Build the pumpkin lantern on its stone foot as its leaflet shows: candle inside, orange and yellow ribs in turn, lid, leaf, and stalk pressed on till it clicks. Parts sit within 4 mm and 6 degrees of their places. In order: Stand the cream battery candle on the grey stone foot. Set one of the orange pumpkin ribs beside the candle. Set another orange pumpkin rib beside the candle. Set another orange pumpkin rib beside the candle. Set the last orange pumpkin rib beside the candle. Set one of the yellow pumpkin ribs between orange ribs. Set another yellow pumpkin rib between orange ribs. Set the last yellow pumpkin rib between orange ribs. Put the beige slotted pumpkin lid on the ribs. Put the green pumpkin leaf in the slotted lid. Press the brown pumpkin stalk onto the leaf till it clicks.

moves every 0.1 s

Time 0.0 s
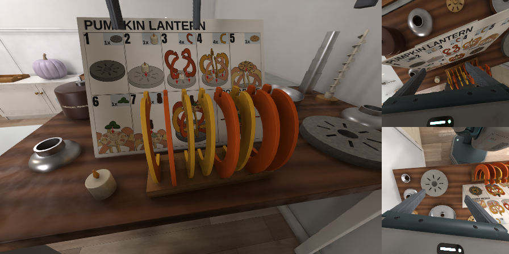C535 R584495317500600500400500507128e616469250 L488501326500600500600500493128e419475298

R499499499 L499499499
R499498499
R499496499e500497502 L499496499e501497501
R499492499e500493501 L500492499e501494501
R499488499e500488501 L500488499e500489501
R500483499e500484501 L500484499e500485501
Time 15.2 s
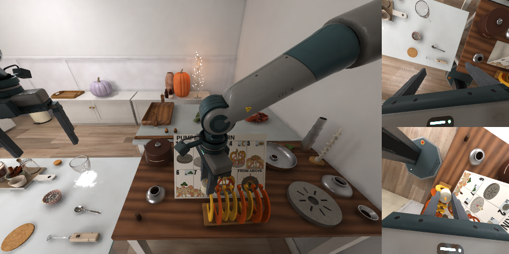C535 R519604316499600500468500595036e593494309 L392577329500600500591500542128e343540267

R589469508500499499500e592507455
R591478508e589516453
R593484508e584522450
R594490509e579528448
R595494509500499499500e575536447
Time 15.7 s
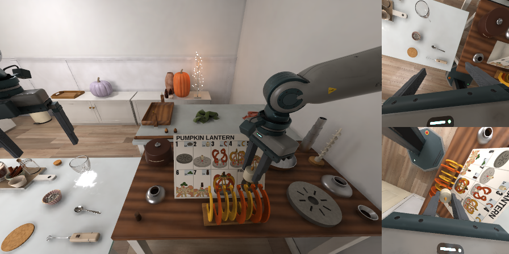C535 R554595320499600500467500594036e629500289 L392577329500600500591500542128e343541267

R595499509e572550450
R595503508
R595509508e558563453
R595514509500500498500e548561455
R594520508e539557457
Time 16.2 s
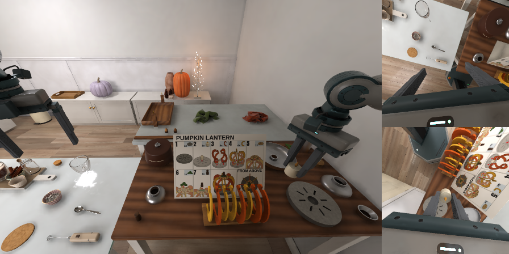C535 R591596324499600500466499594036e656522269 L392577329500600500591500542128e342541267

R592525508500499498500
R588535507e525551464
R582544507
R573557506
R563568505
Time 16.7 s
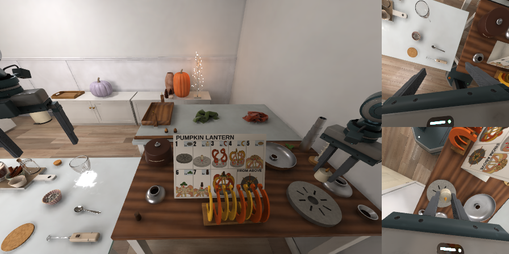C535 R624610328499600500465500594036e666542254 L392577329500600500591500542128e342541267

R550577504
R537582502
R524578501
R514569500e501523506
R507552500e500519507
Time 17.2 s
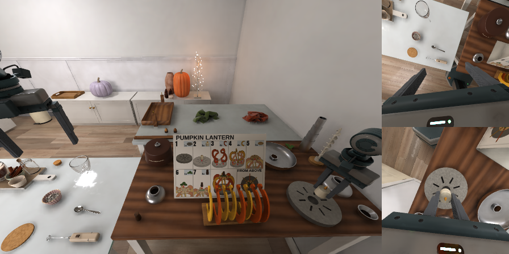C535 R638640330500600499465500594036e668552252 L392577329500600500591500542128e342540267

R503536499
R501520499
hold
hold
hold
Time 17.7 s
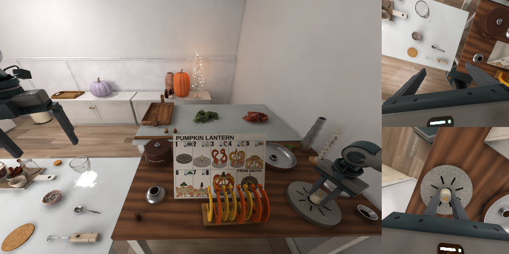C535 R639650330500600500465500594036e668556253 L392577329500600500591500542128e342541267

hold
hold
hold
R499499498
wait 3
R500499500
R500501501
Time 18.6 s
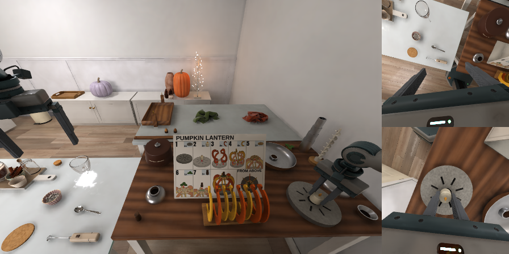C535 R639650330500600500465500594036e668556253 L392577329500600500591500542128e342541267

R500503502
R499505502
R499505502
R500504501
R500503500
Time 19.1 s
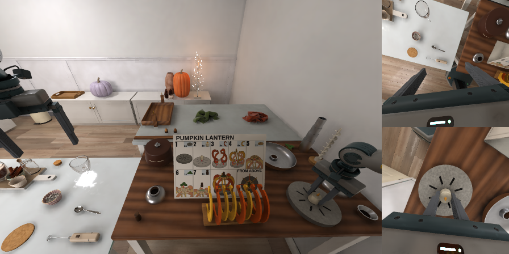C535 R639651331500600500465500594036e667557255 L392577329500600500591500542128e342541267

R500502499
R500503499
R500503499
R500505499
R500505499
